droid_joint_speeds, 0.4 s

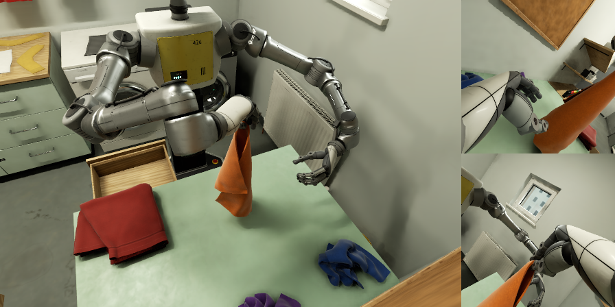R joints 80 38 -38 76 140 -79 -54, 613 24 1293, -24 52 -82, -35 74 57, 0, tips 17 41 135, 25 53 136, 9 57 136, -11 51 131. L joints 43 62 -40 83 141 -51 2, 664 237 1049, -32 -88 -34, -94 34 0, 50, tips 13 -18 134, 25 -84 135, 7 -84 135, -11 -84 132. Torso joints 785. Base. Camera 1065 -231 1748, -59 29 -75, 39 92 5

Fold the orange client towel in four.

[0.00, 0.00, 0.00, 0.00, 0.00, 0.00, 0.00, 1.00, 0.000, 0.000, 0.000, 0.000, 0.000, 0.000, 0.000, 0.000, 0.000, 0.000, 0.000, 0.000, 0.00, 0.00, 0.00, 0.00, 0.00, 0.00, 0.00, 0.52, 0.000, 0.000, 0.000, 0.000, 0.000, 0.000, 0.000, 0.000, 0.000, 0.000, 0.000, 0.000, 0.000, 0.000, 0.000, 0.000]
